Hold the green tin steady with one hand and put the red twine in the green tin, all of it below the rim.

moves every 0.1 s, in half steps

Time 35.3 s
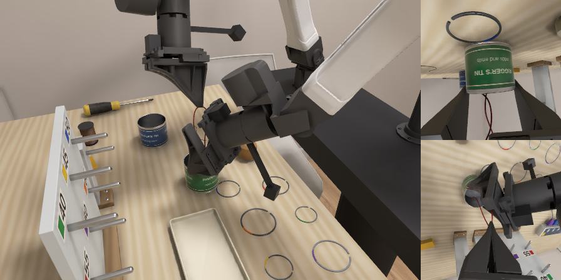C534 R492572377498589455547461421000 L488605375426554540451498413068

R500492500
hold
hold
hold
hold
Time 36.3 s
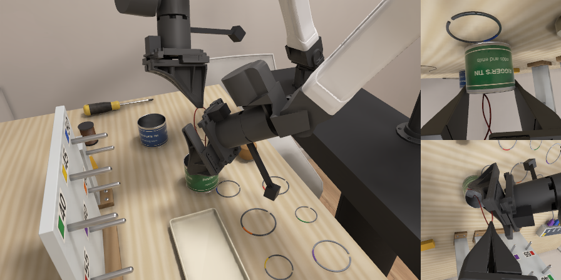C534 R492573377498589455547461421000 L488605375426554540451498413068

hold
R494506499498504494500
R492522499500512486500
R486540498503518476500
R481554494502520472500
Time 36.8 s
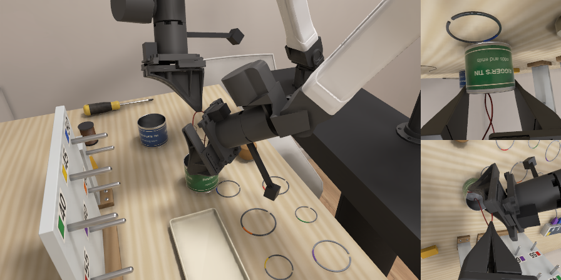C534 R491576377502590456539459418000 L488605375426554540451498413068

R476564490500520473500
R478568489499518478500
R483572490501514484500
R490576492502508489500
R504580495
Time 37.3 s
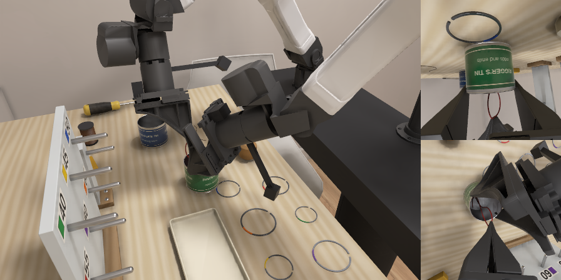C534 R486591375510589456523455414000 L488605375426554540451498413068

R514578495
R521568495501500494500
R526554489500500497500
R530544487
R525534490502500499500
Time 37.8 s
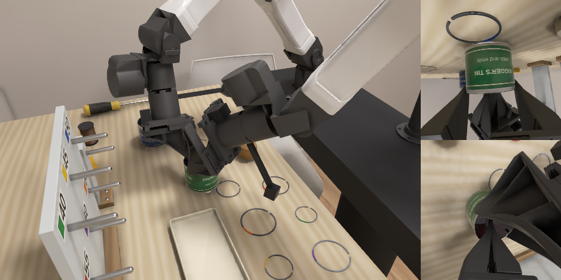C534 R490604373510589456522455414000 L488605375426554540451498413068

R514520495
hold
hold
hold
hold
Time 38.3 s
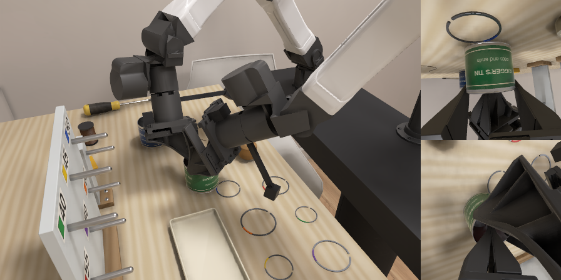C534 R490604373510589456522455414000 L488605375426554540451498413068

R507516500502500499514
R504512502
R491500516
R479482529
R469444536507498503500
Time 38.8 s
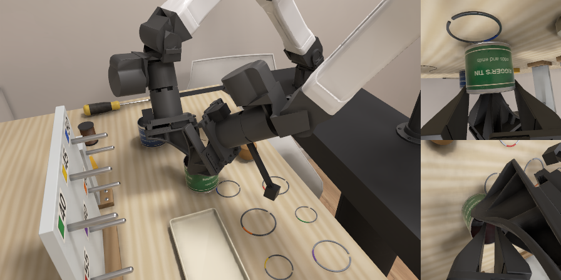C534 R490601374513588455521453414014 L488605375426554540451499413068

R461410542502500506500
R464392550500500507500
R472382554500500507531
R479394544
R486414532
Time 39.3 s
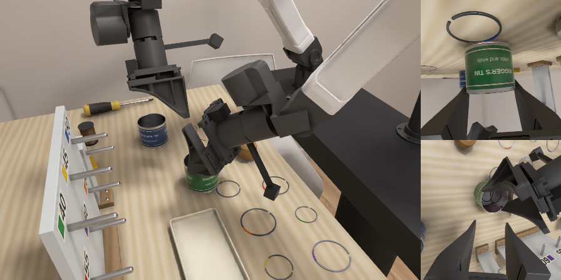C534 R484580385512589456522454414045 L488605375426554540451499413068

R491446519
R494468509
hold
hold
L499510498499500498507
R497480502498500504500
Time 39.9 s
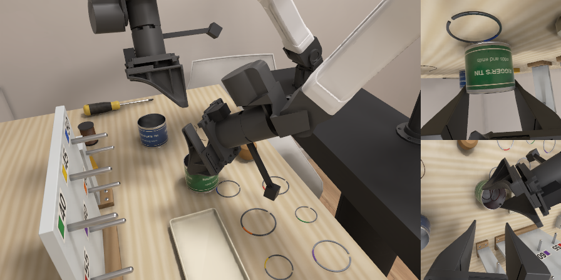C534 R483577386512589456522454414045 L488605375426554540451499413072

hold
hold
L500506497
L504494495
L509478491
L518462487
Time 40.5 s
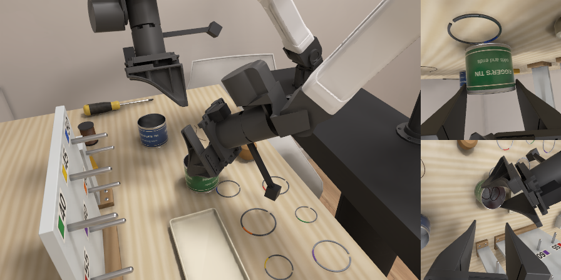C534 R483577386511589456522454414045 L488604374427555540451499413075

L526448484
L540446474
L555450464
L572456457
L575460454
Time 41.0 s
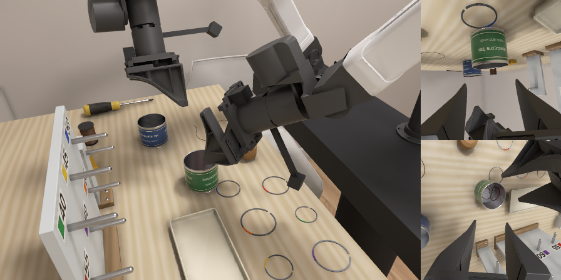C534 R483577386511589456522454414045 L498593369426554541451499413075

L566468458
L550476467
L532490480
L518498487
hold
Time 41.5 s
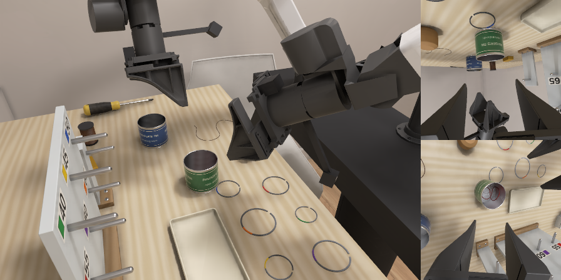C534 R483577386511589456522454414045 L507587363426554540451499413075

hold
hold
hold
hold
hold
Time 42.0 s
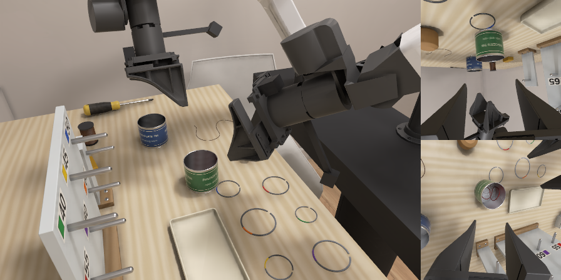C534 R483577386511589456522454414045 L507587363426554540451499413075

hold
hold
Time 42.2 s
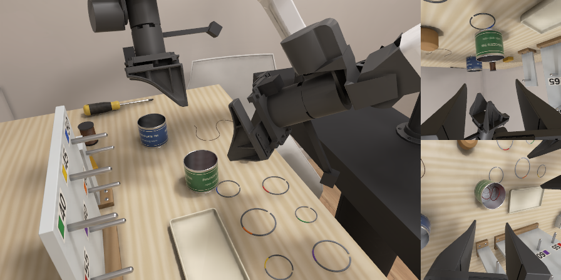C534 R483577386511589456522454414045 L507587363426554540451499413075

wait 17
L508502494
done
